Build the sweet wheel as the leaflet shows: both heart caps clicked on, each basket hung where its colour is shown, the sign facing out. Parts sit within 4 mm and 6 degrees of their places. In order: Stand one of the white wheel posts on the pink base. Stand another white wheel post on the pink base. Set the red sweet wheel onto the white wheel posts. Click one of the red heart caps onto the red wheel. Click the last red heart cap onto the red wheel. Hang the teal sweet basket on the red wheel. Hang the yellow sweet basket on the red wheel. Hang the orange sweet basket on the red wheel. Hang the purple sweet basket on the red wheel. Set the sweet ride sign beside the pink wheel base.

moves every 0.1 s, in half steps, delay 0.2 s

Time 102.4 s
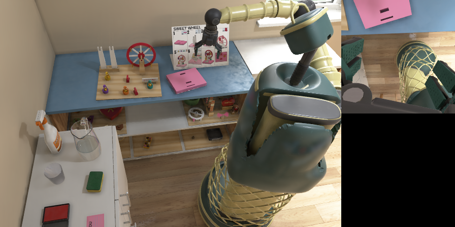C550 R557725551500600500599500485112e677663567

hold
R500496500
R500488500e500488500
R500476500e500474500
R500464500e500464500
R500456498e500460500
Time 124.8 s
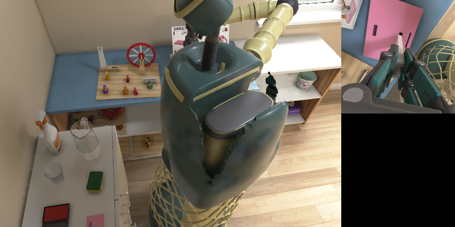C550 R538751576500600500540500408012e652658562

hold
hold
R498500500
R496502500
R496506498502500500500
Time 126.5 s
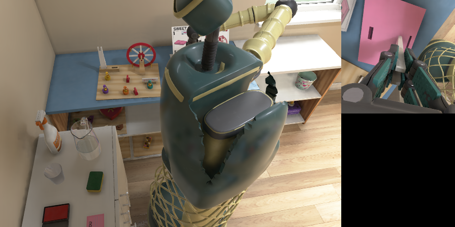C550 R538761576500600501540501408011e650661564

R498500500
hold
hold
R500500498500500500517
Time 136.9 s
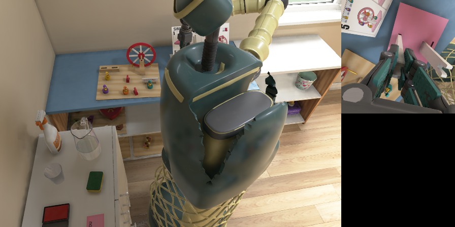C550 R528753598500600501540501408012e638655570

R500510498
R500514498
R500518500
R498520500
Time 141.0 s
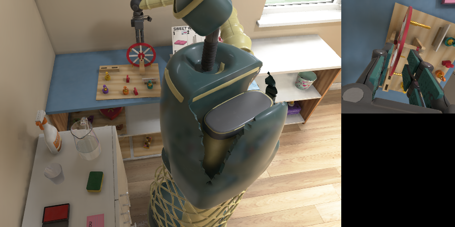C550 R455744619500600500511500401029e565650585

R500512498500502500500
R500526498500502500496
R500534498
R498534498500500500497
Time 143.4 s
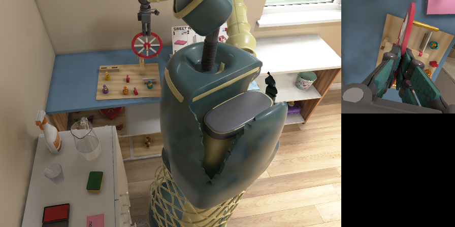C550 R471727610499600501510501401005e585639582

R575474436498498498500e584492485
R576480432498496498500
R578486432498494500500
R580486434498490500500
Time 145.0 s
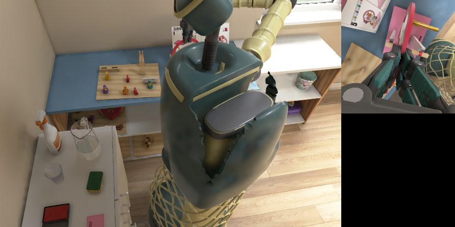C550 R531728593500600501540500408005e646650565

hold
R498498498
R496498498
hold
hold
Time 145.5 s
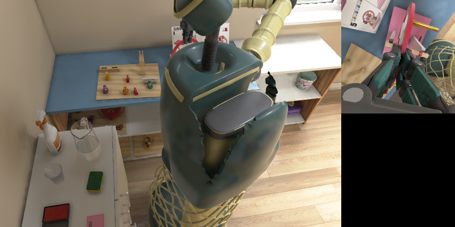C550 R531728593500600501539501408005e646650565

R498498498
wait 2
R500506500500498502500
R502512500
R502514500
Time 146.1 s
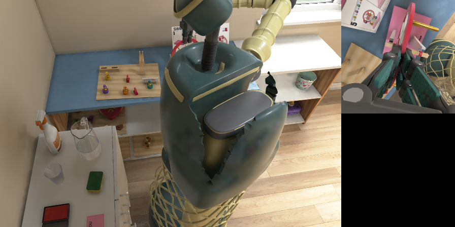C550 R530728593500600501540501408005e646650565

R500512500
R500510500
R500510498
R500514498
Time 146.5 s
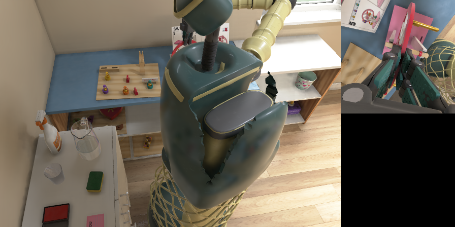C550 R531731593500600501540501408005e646651565

R500518498
R498518500
R498516500
R500512498
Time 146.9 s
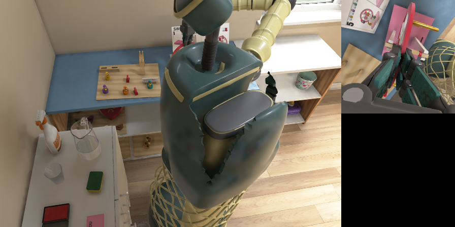C550 R531735593500600501540501408005e645652565

R500506498
hold
R498500500
hold
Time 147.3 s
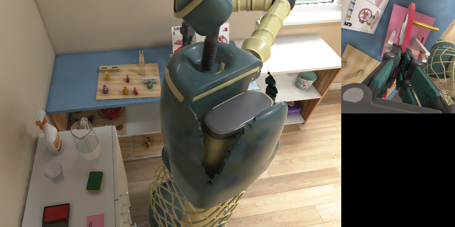C550 R531737593500600500540501408005e645652566

hold
R500500498500500500520
R498494498
R498476500
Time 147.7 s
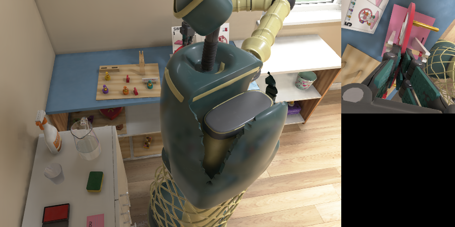C550 R531737593500600500540500408009e645652566

R496456498
R489454493
R473462487
R446474478
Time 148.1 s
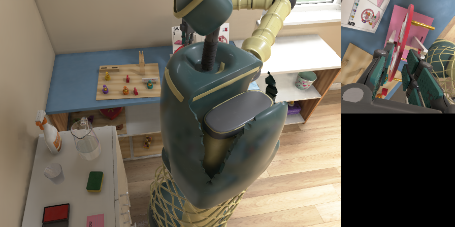C550 R530730592500600501540501408026e645650565

R423486466500500500503
R412504458e420476536
R410520456500500500506e414486537
R416540459
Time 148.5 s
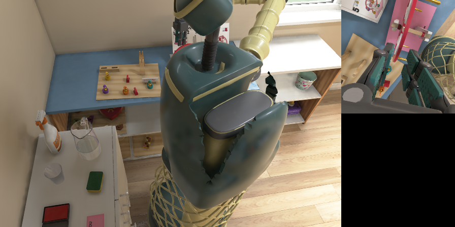C550 R515727586500600501540501408029e632644571

R422556461
R424562462500498502500
R422562461500498502505
R422560459500498500500
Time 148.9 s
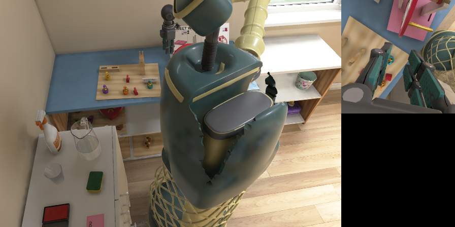C550 R497738577500600500541500409032e612643578

R422558459500498500503e405522524
R422558459
R424560462500498502503
R424560462
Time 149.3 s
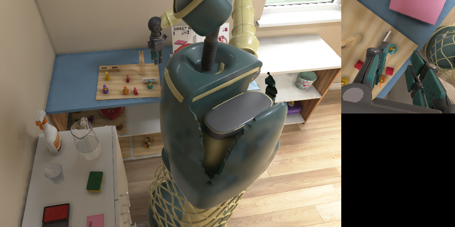C550 R480751568501600500542500409040e590646584

R424562462
R424564462502498502500
R429566466
R441570471e428552500
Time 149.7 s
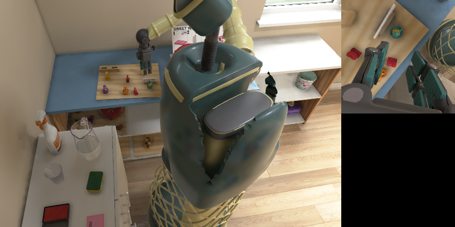C550 R463765559501600500543500410044e567653585

R454570477e438550497
R469560485500498502500e458540497
R485546492
R496528498
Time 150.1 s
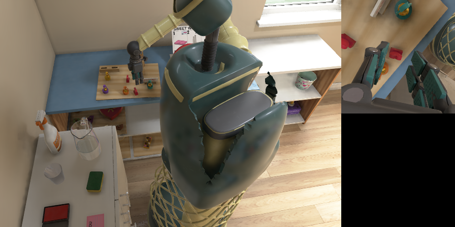C550 R453779554500600500544500410044e553662585

R500514500
hold
hold
hold
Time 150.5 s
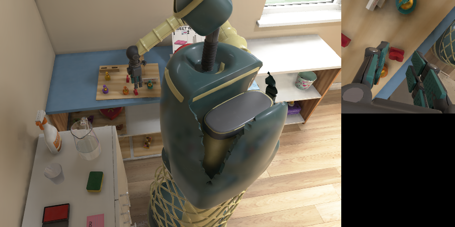C550 R452783553500600500544500410044e552665585

R502498500
R502502502
R502520502
R504538500
R504546500
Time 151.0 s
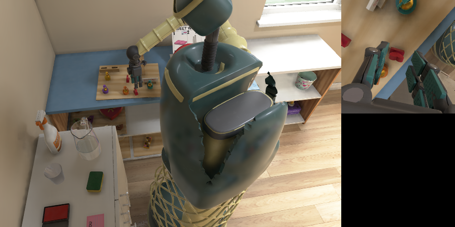C550 R452784554500600500544500410044e552666585

R502544500
R500536500
R500526500
R500518498
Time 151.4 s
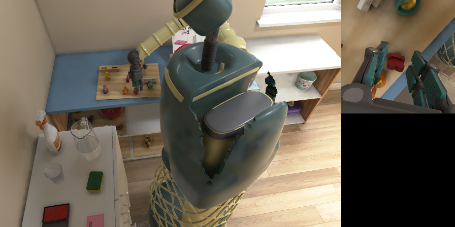C550 R453794554500600500544500410044e550671584

R500510498
hold
hold
R498498500500500500460
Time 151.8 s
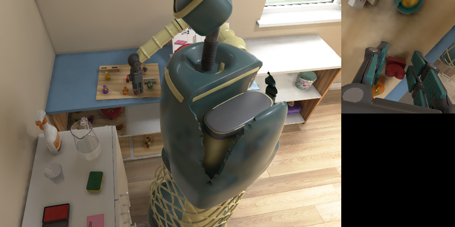C550 R453797554500600500544500410044e549673584

R498500500500500500460
R500500500500500500460
R500500498500500500468
R500496500
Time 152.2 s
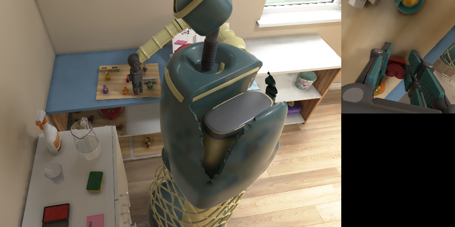C550 R453797554500600500544500410032e549673584

R502476500
R504454502500496500500
R511442509500484500500
R520438518500474498500
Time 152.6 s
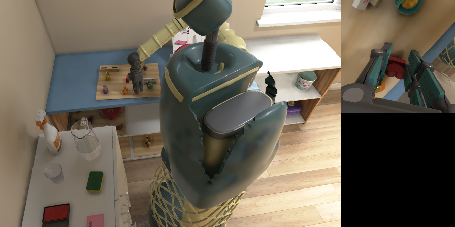C550 R453792554499600500545500411032e551669585

R531440528500468498500e550464505
R540444539500464500500
R548448541498462500500
R548450543498462498500
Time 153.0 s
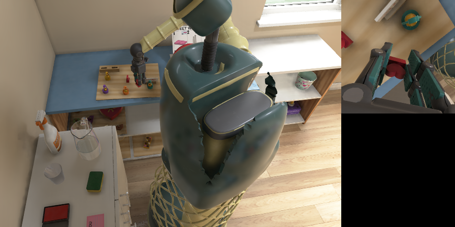C550 R460779560499600501565501424032e562661586

R549454546500464498500
R551456546500464498500
R553456548500464498500
R553458546500464498500
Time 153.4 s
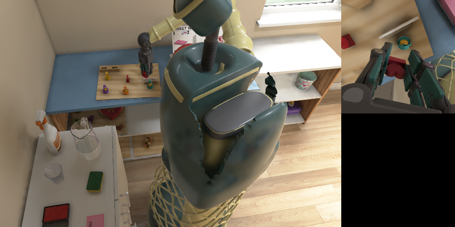C550 R471768570500600500584501446032e577654586

R553458546500462500500e571488494
R554460544500462500500e571492492
R553458546500464498500e568486489
R553458546500464498500e560492488
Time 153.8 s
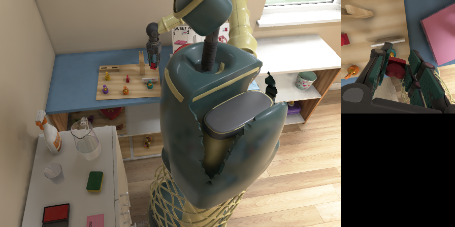C550 R483759581499600500596501472032e593651584

R549456546500464498500
R551456546500464498500
R558456544500462500500
R564458541500464500500
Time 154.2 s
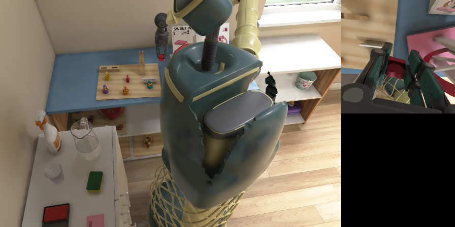C550 R495749591500600500600500500032e607649581

R579466535500464498500
R590474526500466498500
R593484516500470500500
R587492511500476498500
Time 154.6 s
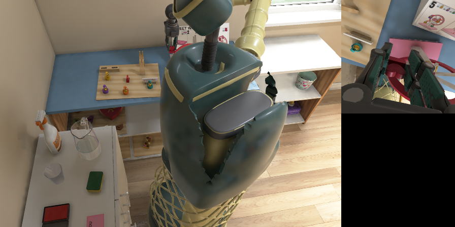C550 R512742599499600500596501527032e625649575

R562506507498484498500
R534514504498492498500
R514516500
R504510498
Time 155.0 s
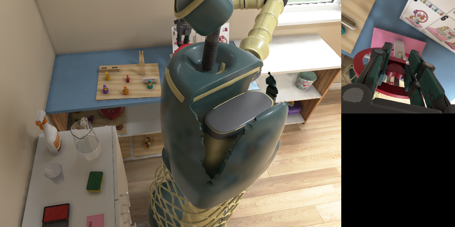C550 R526742602499600500592501540032e638652570

R502502498502500500500
hold
R498500500500500500500
hold
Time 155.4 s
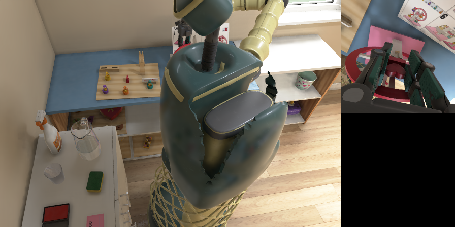C550 R527744601500600501592500540032e638652570

R496500500
R496504500e496508504
R498512500500500498500
R498514500
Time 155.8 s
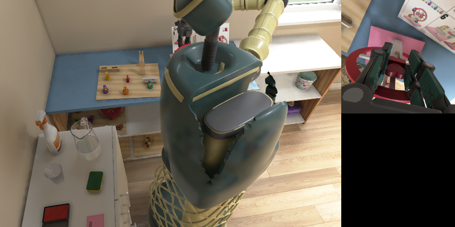C550 R526744602500600500592500540032e638653570

R498512500
R498510498
R498512498
R498516498
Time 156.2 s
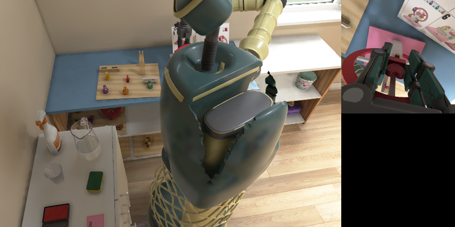C550 R526747602501600500592499540032e637654571

R500522500
R500528500
R500534500
R502540498
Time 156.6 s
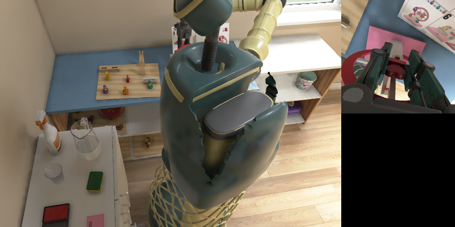C550 R526748602501600500592499540032e636654571

R502532500
R502526498
hold
R500518498
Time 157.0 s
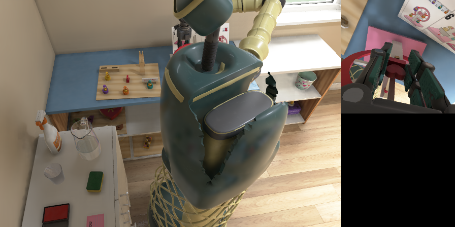C550 R526750602501600500592499540032e635654572

R502510500
R502500498
R500494498
R500492498
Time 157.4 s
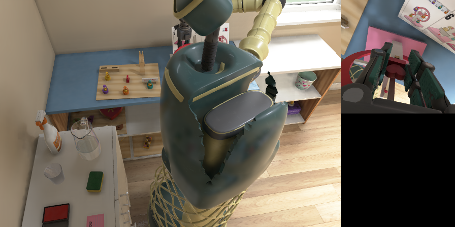C550 R526750602500600500592500540032e636654571

R500490498500500498500
hold
hold
hold
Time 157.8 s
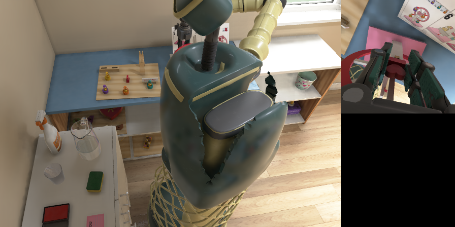C550 R526749602500600500592500540032e637654571

R500502500
R500506500500500498514
hold
hold
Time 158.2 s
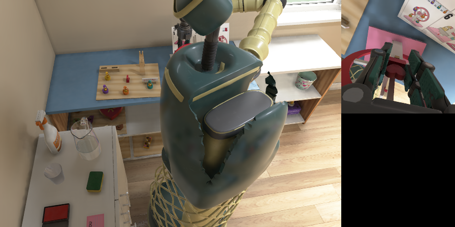C550 R527750602500600500592500540037e637654571

hold
R496494498
R496476498
R496454498
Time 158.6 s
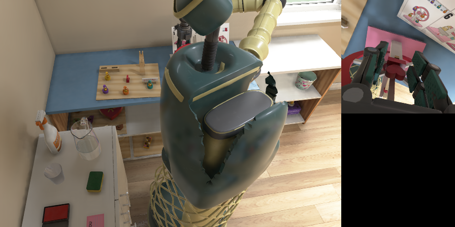C550 R526750602501600500592499540046e636654571

R492448497
R484452496
R454460493500502500500
R427470490500504500495e441478524
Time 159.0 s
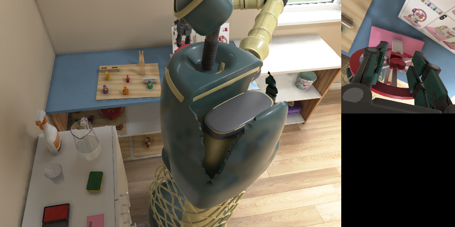C550 R525739601501600500592499540046e636650570

R407490486500506500500e420482532
R400510479500506500496e408488534
R402528479500508500500
R404544480500510500496
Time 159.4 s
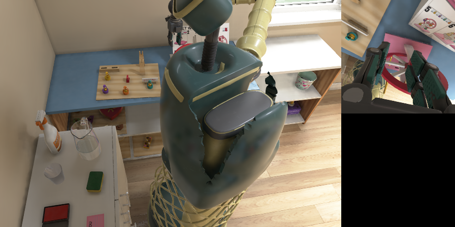C550 R506737598501600500593499536037e619646577

R405550482500510502500
R402550479502510502496
R402548479502512502500
R402546479502514502495
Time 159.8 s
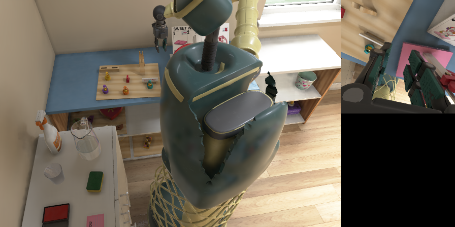C550 R485747594501600500596499529029e596647583

R406548480500514502500
R406548480500514502497e403532508
R405550482502514502500e405536504
R406552480502514502500
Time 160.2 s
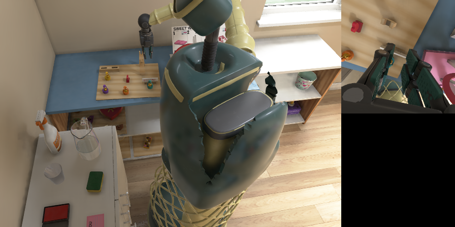C550 R463757589501600499598499519021e574652585

R408554480502514502500
R409556482502514502500
R423560486502510502500
R441564490502508502500
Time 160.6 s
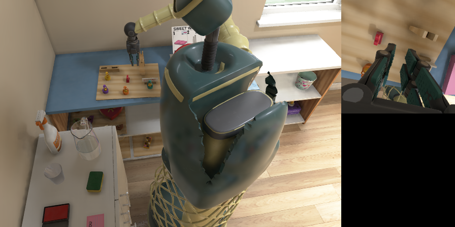C550 R443769585501600500600499508021e551660584

R463556492
R478546496
R492528499
R500512502
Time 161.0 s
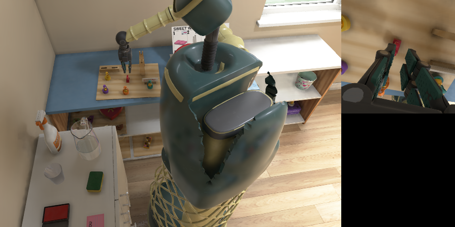C550 R433782583501600500600500505021e540668582

hold
hold
hold
R502500500500502500500
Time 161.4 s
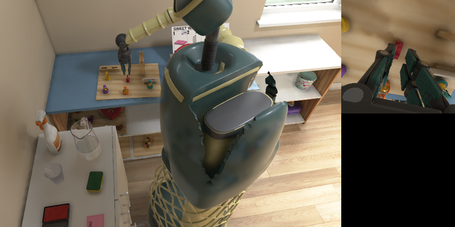C550 R433783583500600500600500505021e540669582

hold
R500510500
R498528498
R498544498
R498548498
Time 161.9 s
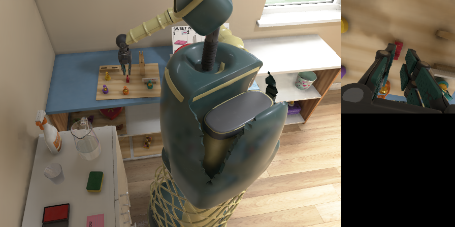C550 R433786583500600500600500504021e539671582

R498540498
R500530498
R500520500
R500512500
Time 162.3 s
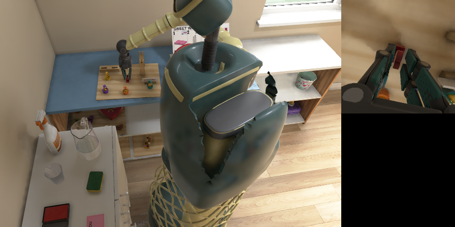C550 R433795583500600500600500504021e537677581

R498506498
hold
hold
R500500500500500500479
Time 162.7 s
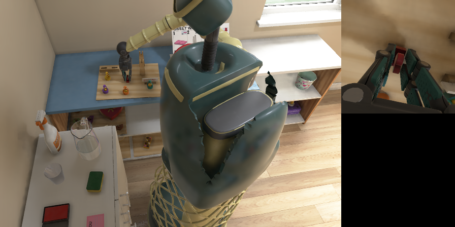C550 R433797583500600500600500504021e537678581

hold
R502500500
hold
R500494500
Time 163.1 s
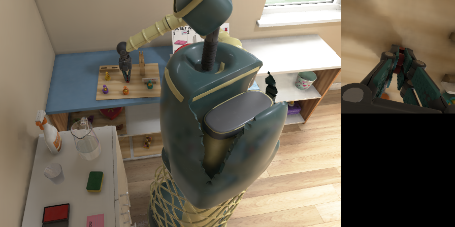C550 R433797583500600500600500504009e537678581

R500474500
R504450498500502500500
R525430497500508500500
R545420495500516500500
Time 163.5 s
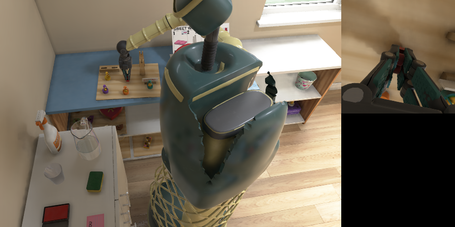C550 R433792583500600500600500503009e538674582

R561420495498524500500
R573424492498528500500
R581430491498530498500
R587432491498530498500
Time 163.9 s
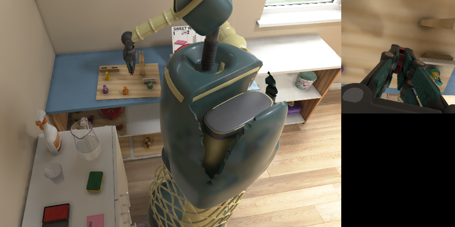C550 R446774581499600501599501487009e553661584

R587432491498532498500
R589434492498532498500
R589436492498532498500
R587436491498532498500e600468491
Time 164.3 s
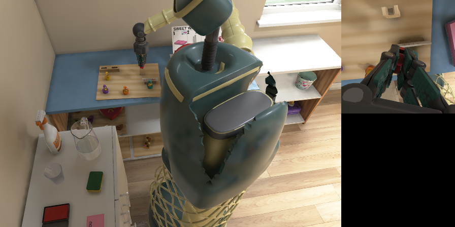C550 R465759580499600500593501464009e574649585

R589436492498532498500
R590436490498530498500
R588436489500530498500
R589436492500532498500
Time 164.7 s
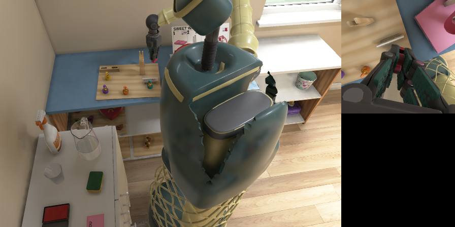C550 R485745578499600500582501443009e597642582

R591440492498532498500
R593444492498532498500
R597456494498530498500
R603468497498530498500
